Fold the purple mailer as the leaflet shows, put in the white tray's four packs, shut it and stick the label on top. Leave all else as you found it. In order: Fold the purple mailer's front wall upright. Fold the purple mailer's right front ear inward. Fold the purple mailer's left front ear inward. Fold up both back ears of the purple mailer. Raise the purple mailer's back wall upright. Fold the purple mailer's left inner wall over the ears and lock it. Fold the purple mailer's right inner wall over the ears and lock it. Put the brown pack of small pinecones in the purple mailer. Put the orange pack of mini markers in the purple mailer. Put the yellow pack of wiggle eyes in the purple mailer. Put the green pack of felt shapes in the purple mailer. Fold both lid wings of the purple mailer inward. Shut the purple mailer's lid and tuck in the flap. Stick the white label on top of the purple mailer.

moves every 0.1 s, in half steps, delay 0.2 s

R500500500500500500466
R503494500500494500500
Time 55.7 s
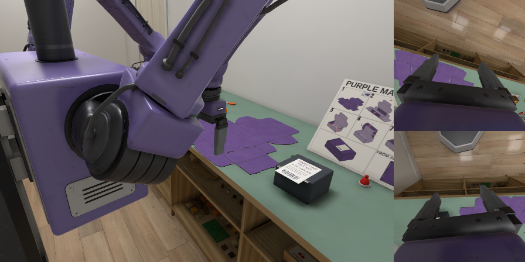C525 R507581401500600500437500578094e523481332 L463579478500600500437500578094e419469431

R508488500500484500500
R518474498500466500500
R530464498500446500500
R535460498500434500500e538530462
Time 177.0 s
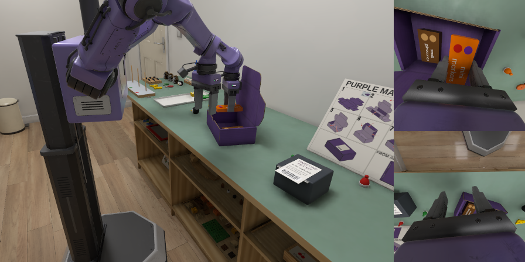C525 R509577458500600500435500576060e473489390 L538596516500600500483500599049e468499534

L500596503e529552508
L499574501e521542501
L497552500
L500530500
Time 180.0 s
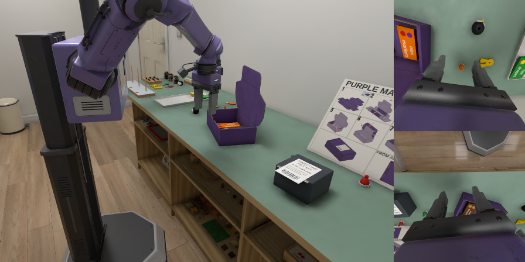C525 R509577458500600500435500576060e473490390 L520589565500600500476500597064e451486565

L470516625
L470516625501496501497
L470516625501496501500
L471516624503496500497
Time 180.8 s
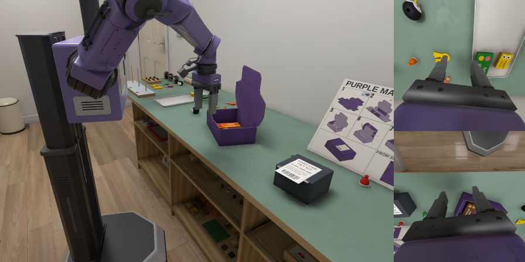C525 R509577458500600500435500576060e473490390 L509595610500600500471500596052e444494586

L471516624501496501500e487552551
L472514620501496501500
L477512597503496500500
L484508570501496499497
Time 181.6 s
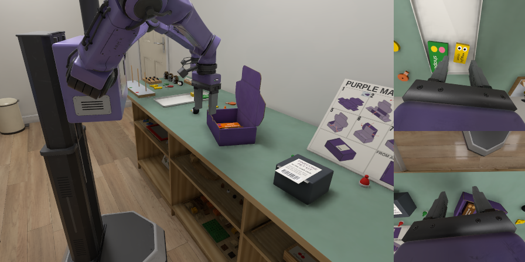C525 R509577458500600500435500576060e473489390 L501599644500600500467500594049e441508599

hold
hold
L501542501500502500500
L506580503
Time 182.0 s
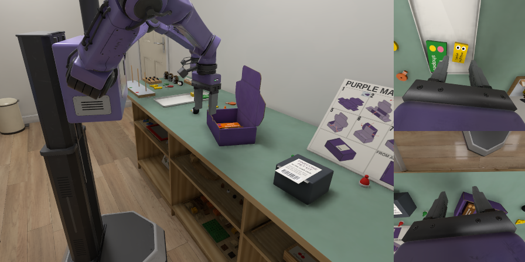C525 R509577458500600500435500576060e473489390 L501599644500600500467500594049e441508599

L504596504
L504576504
L501550501
L499530499
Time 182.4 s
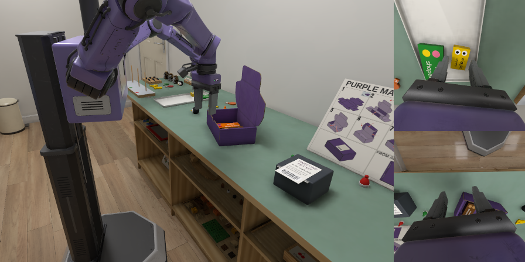C525 R509577459500600500435500576060e473489390 L502613645500600500468500595049e445516600

L500514497
hold
hold
hold
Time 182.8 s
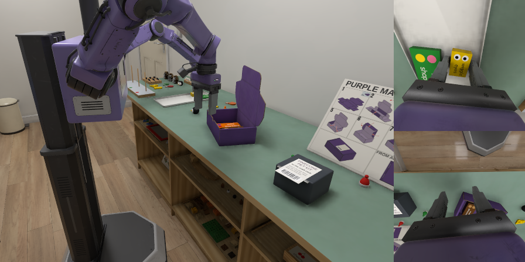C525 R509577458500600500435500576060e473489390 L502617644500600500468500595049e446518600

L500500500500500500497
hold
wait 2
L500500500500500500497
hold
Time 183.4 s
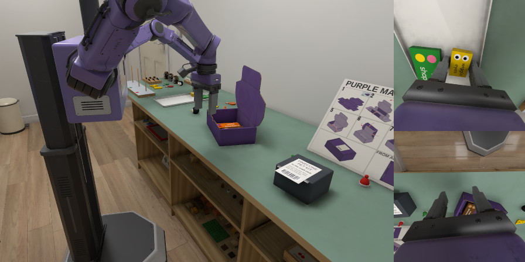C525 R509577458500600500435500576060e473489390 L502617645500600500468500595046e446518600

L500500500500500500497
hold
L500500500500500500497
hold
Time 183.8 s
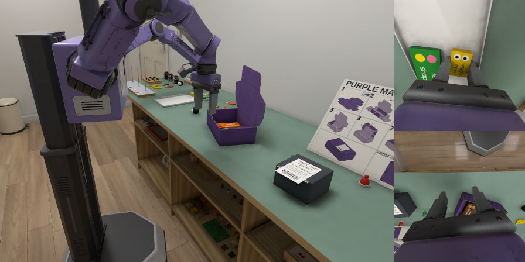C525 R509577458500600500435500576060e473489390 L502617645500600500468500595039e446518600

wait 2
L499482499
L499460499
L503424494
L505402480
L513408449500502500500
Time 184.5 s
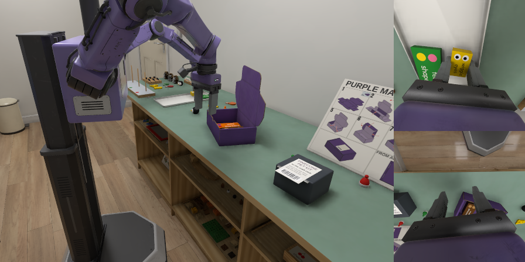C525 R509577458500600500435500576060e473489390 L502613645500600500468500595039e444514600

L517430415
L525460389500504503500e497438459
L528476378500504503500
L529488373499506501500
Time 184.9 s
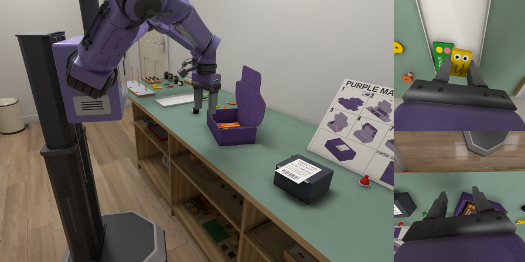C525 R509577458500600500435500576060e473489390 L504599635501600500468500595039e442502594

L529490373
L527490372499504499500
L527490372500504500500
L526488373500504500500
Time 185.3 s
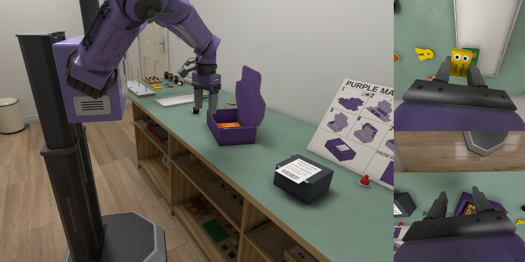C525 R509577458500600500435500576060e473489390 L510596612500600500471500596039e445494585

L529490373499504501500
L527490375497504500500
L527490375497504500500e521484446
L527490375499504499500e521488446
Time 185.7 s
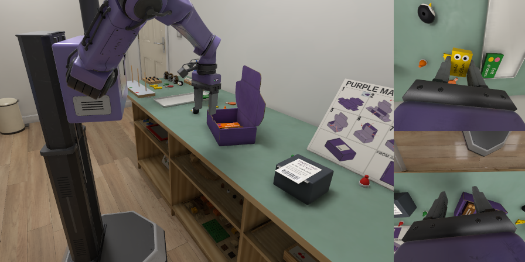C525 R509577458500600500435500576060e473489390 L515594590500600501473499596039e449489574

L529490373500504500500e522490441
L529492373500506500500
L530494375
L533498375
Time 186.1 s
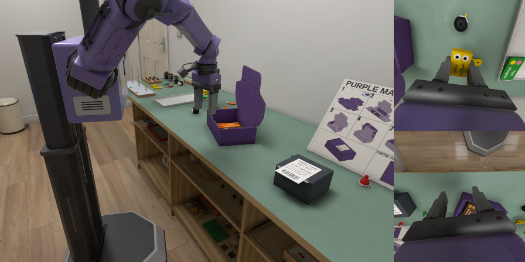C525 R509577458500600500435500576060e473489390 L520592567500600501476499597039e454487563

L533502375499504501500
L535504376
L536506377499504499500
L537506376499504499500
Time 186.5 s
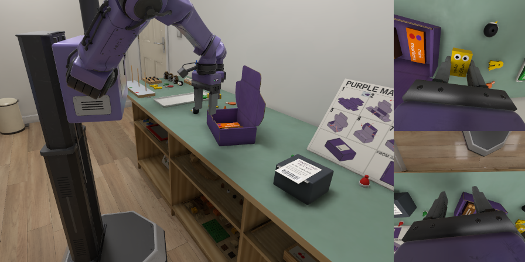C525 R509577458500600500435500576060e473489390 L526592545499600501478499598039e459489551

L537506376
L537506376499504499500
L537506376e529546440
L536508377500504500500e533556454
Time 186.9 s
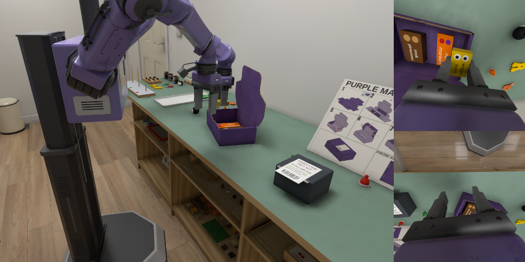C525 R509577458500600500435500576060e473489390 L533593522500600500480500598039e465494538

L535508382e536566468
L530506404499502499500e532560481
L522504433499502499500e522548488
L512502464e511528494
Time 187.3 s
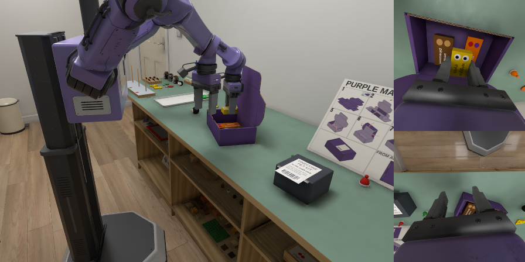C525 R509577458500600500435500576060e473489390 L539595501499600501482499598039e471505531

L505500486e506512497
Le501502501
hold
hold
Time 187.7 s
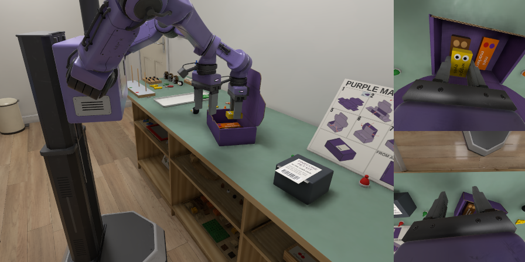C525 R509577458500600500435500576060e473489390 L542595494500600500483500599039e473509530

hold
hold
L500536500e510522507
L501568499e519542507
L501576499e519546504
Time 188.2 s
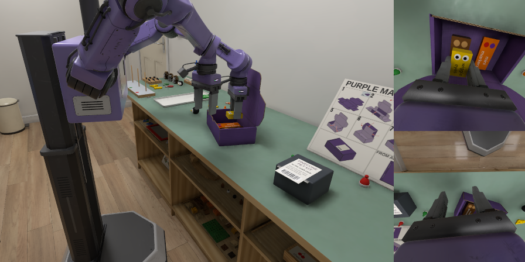C525 R509577458500600500435500576060e473489390 L542596494500600500483500599039e473510531

L503556500
L500534500
L499520499
hold
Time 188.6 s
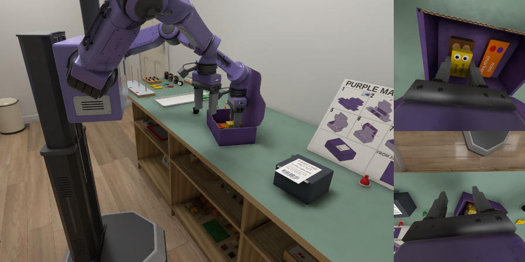C525 R509577458500600500435500576060e473489390 L542608494499600500483500599039e476517531

L500504500500500500515
hold
hold
hold
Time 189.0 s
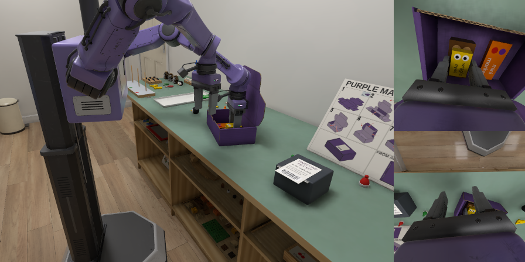C525 R509577458500600500435500576060e473489390 L542609494500600500483500599054e476517531

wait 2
L500482500
L499460501
L499424504
L496402513500498500500
L487404540
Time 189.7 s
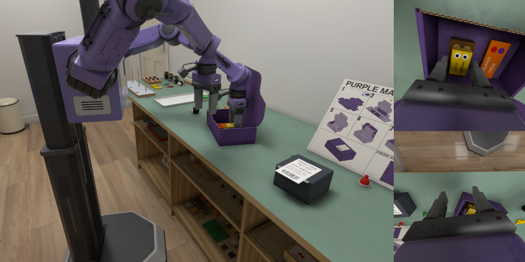C525 R509577458500600500435500576060e473489390 L542605494500600500483500599054e475514531

L477424571500498500500
L469456603500496500500e468436577
L465480618
L463496624501496501500
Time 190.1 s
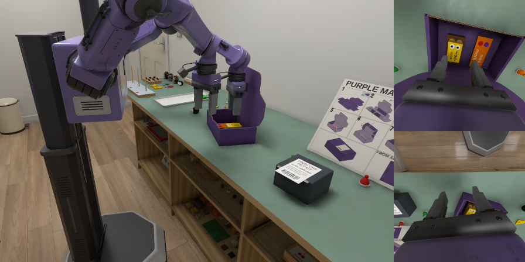C525 R509577458500600500435500576060e473489390 L539589502500600500482500598054e469501540

L463500624501496501500
L461502623501494501500
L461502623e461476582
L460500624500496500500
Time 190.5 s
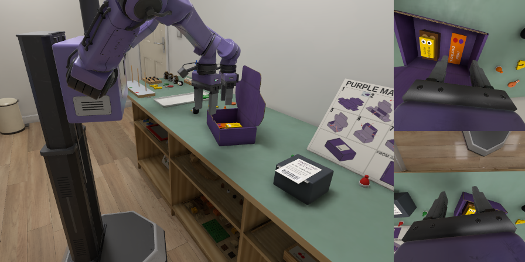C525 R509577458500600500435500576060e473490390 L533588524500600500479500598054e463493554

L463500624500496500500
L465502624501494501500
L470506623501494501500
L475510625501494501500
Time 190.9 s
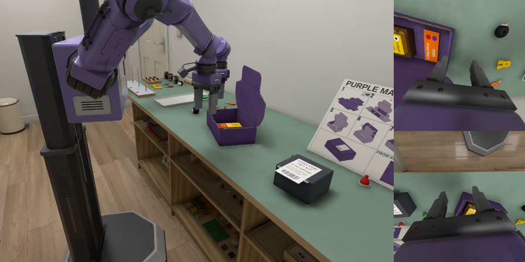C525 R509577458500600500435500576060e473489390 L526588546501600500476501597054e455490568

L481516625500494500500e471518566
L485518629501494501500e475524564
L487520628501492501524
L488518626501492501500
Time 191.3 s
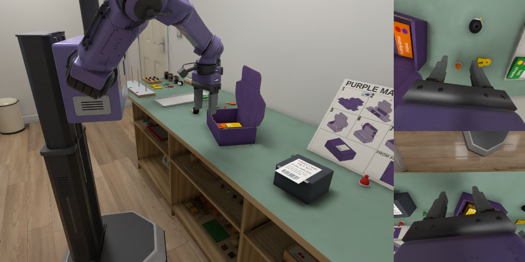C525 R509577458500600500435500576060e473489390 L522590568501600500473500596054e449493579

L488518626500492500500
L488518626500494500500
L488520626500494500500e484540546
L488520626501494499500e487542543
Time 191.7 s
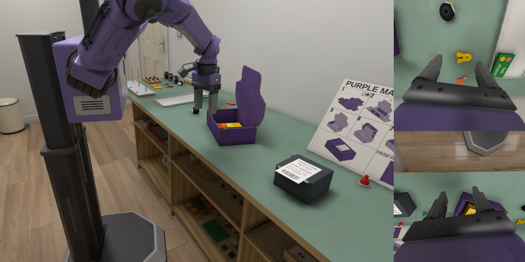C525 R509577458500600500435500576060e473489390 L519593591500600500469500595078e446498588

L487520628503492500500e490546540
L487518625503492500500
L489518619500492500500
L492514596
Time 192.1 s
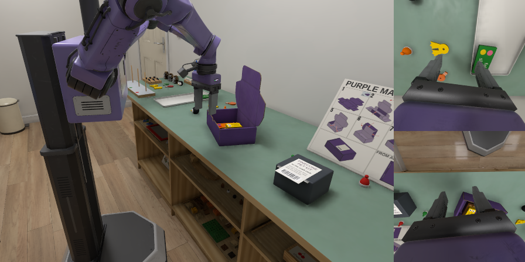C525 R509577458500600500435500576060e473490390 L517597614500600500465500594078e444506596

L494510571500496500500
L497504538
hold
hold
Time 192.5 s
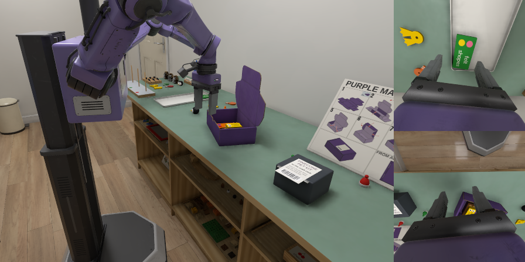C525 R509577459500600500435500576060e473489390 L515599630500600499462501592078e445512598

hold
L500500500
L500506500
L500538500
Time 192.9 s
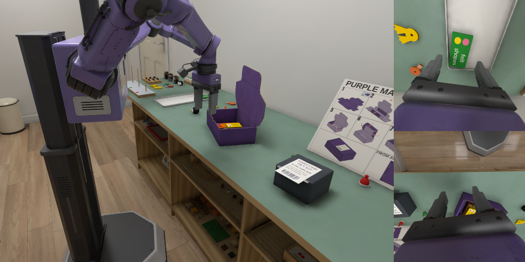C525 R509577458500600500435500576060e473489390 L515599631500600500461500592078e445512598

L500572500
L500582500
L501566499
L501542499501500499500
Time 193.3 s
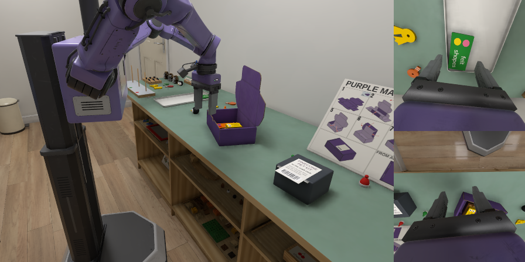C525 R509577458500600500435500576060e473489390 L515607631499600500461500592078e447517599

L499526499
L499514499
hold
hold
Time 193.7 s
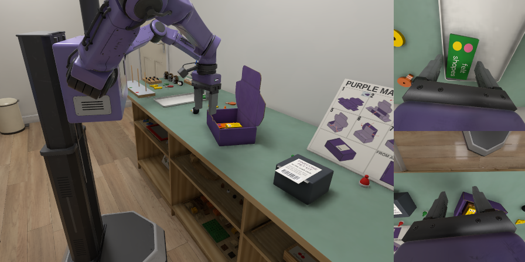C525 R509577458500600500435500576060e473489390 L515615631500600500461500592078e449520598

hold
L500498500500500500497
hold
hold
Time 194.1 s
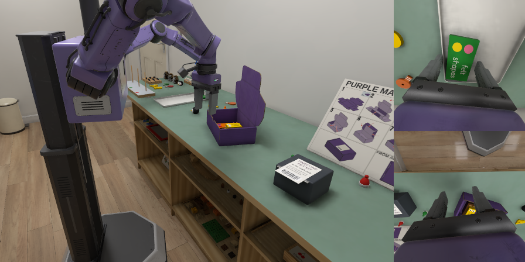C525 R509577458500600500435500576060e473489390 L515615631500600500461500592078e449520598

L500500500500500500497
hold
L500500500500500500497
hold
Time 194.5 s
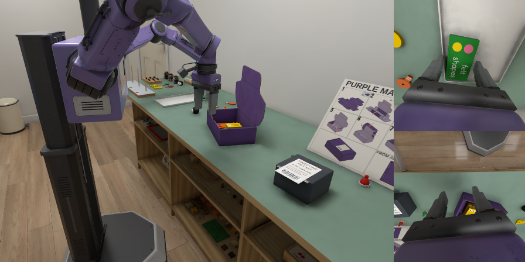C525 R509577458500600500435500576060e473489390 L515615631500600500461500592072e449520598

L500500500500500500497
hold
L500500500500500500497
hold
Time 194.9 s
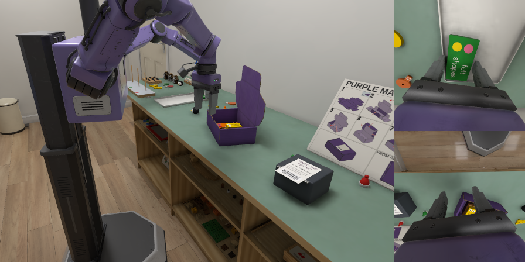C525 R509577458500600500435500576060e473489390 L515615631500600500461500592066e449520598

L499500499500500500497
hold
L500500500500500500497
hold
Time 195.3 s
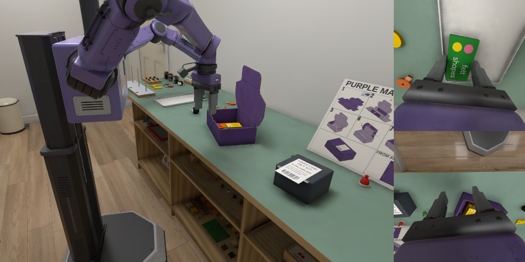C525 R509577458500600500435500576060e473489390 L515615631500600500461500592060e449520598

L500500500500500500497
hold
hold
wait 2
L500482500
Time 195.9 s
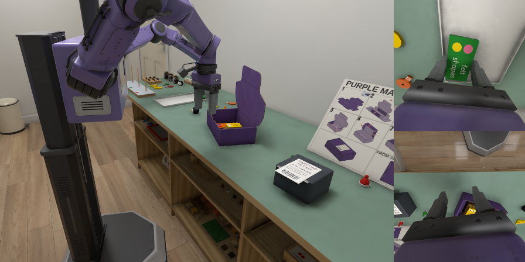C525 R509577458500600500435500576060e473489390 L515615631500600500461500592057e449520598

L500460500
L501426493e479464502
L501404482
L504408449500502500500
L507428416500504500500
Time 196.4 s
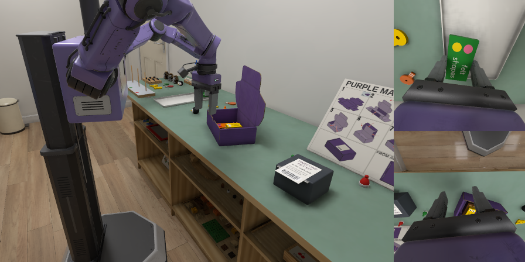C525 R509577458500600500435500576060e473490390 L515607630500600500461500592057e446514599

L511456389499506501500
L512474379499508501500e501452470
L512486374499508501500e506458467
L510488372500508500500e510460463
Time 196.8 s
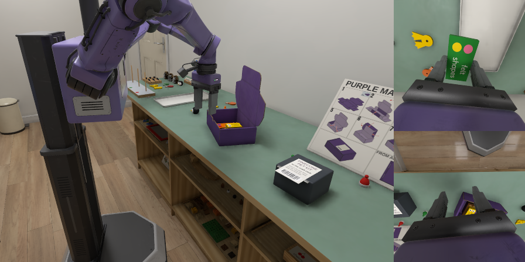C525 R509577458500600500435500576060e473490390 L517595616500600500464500593057e444504594

L510488372500506500500e514464459
L510488372500506500500e517468456
L512488374499508501500e521472454
L512488374499508501500e524474451
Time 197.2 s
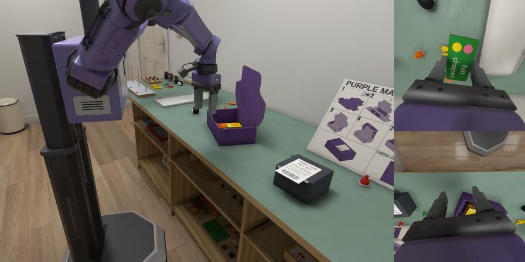C525 R509577458500600500435500576060e473489390 L519593593500600501468500595057e446497587

L512488374499508501500e524476448
L512488374500506500500e525480444
L516490375499506499500
L522494375499508499500
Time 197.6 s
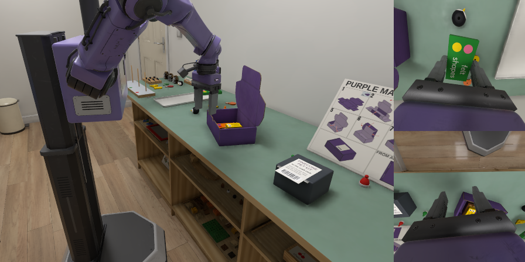C525 R509577458500600500435500576060e473489390 L521591571500600501472499596057e451492577

L530500377
L537506379499508501500
L542510380499508501500
L543510381500508500500e549530433
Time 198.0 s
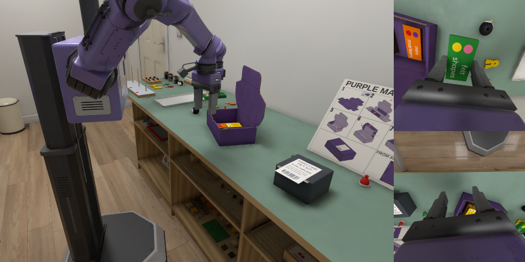C525 R509577458500600500435500576060e473489390 L526590549500600501476499597057e458492565

L545510383499506499500
L542510388499506499500
L534508408
L524506434499504499500
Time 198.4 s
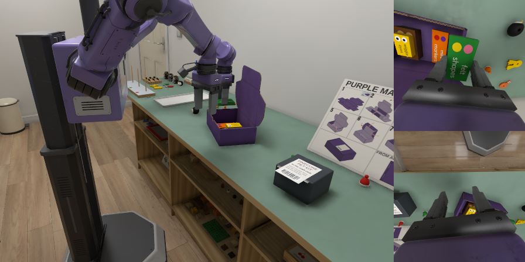C525 R509577458500600500435500576060e473489390 L534592527499600500480499598057e466498553

L515502464
hold
hold
hold
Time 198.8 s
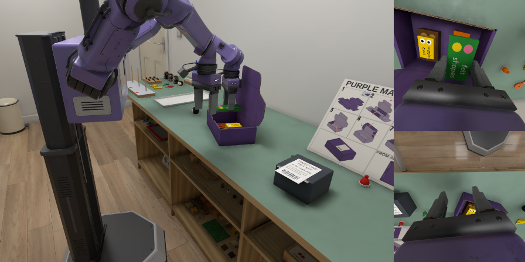C525 R509577458500600500435500576060e473489390 L538593516500600500483500598057e469501547

hold
L500546500
L500588500
L499602501
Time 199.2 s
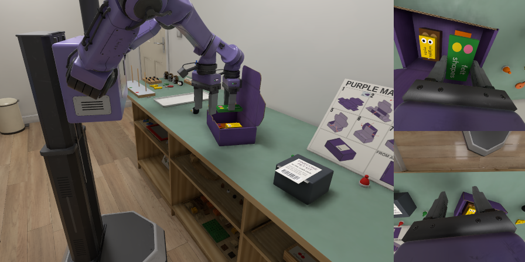C525 R509577458500600500435500576060e473489390 L538593516500600500483500598057e470502547

L501578501
L499550501
L499530499
L500514500
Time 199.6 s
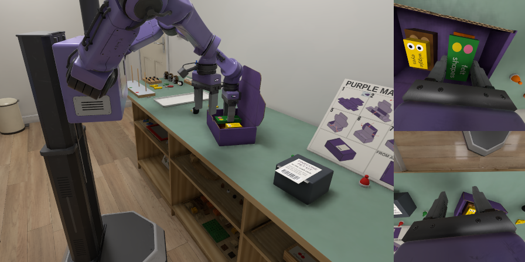C525 R509577458500600500435500576060e473489390 L538609516500600500483500598057e474509545

L500506500500500500515
hold
hold
hold
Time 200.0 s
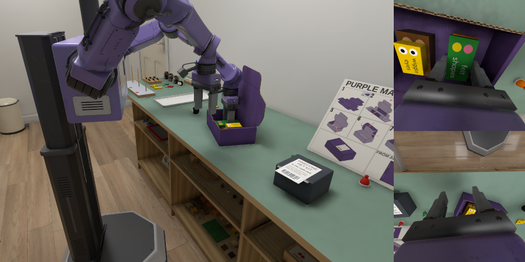C525 R509577458500600500435500576060e473489390 L538612516500600500483500598071e474510545

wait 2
R510498498502510504500 L501484501
R523498497505522510500 L501464501e492482509
R541496495508540518500 L500430500e482464513
R556496490509556525485 L497406503e475452515
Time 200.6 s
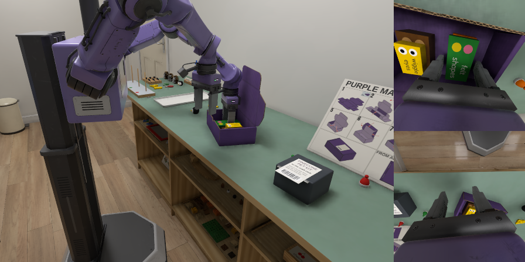C525 R510577458499600500437499578060e473490390 L538610516500600500483500599072e474509545

R568494490511568529500 L492390514499496501500e467442524
R572494488511572532500 L483394533496488504500
R573492489511574532500 L466412559490480507500
R573492489511572532500 L454436581486472512500
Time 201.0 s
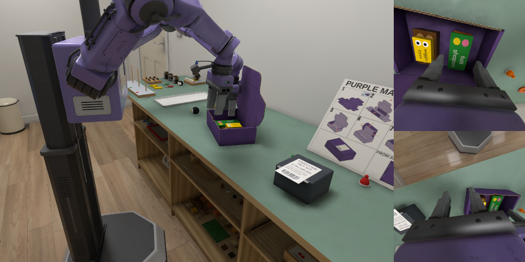C525 R520576457485598509469486594045e478493392 L537594518500600499481501598072e468499549

R573492489512574531500e531534508 L449454598482464513500
R573494489512572531500 L453462602479456516500
R573494489514574532500 L470466596474446519500
R573494489514574532500 L490470587470436524500
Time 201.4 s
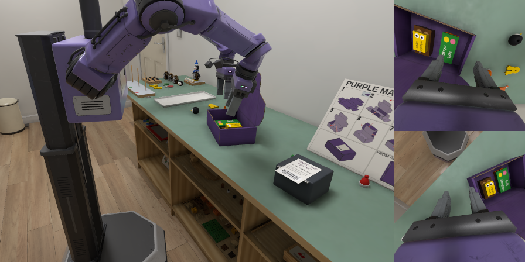C525 R533574455473593526517478596045e484498394 L530582532495599490464508593072e459492563

R573494492511574532500 L509474578467430526500
R573494495511572532500 L522480567465428528497e502542557
R571496504511572532500 L529482560465428525500
R570498513512572531500 L533484556465430525497
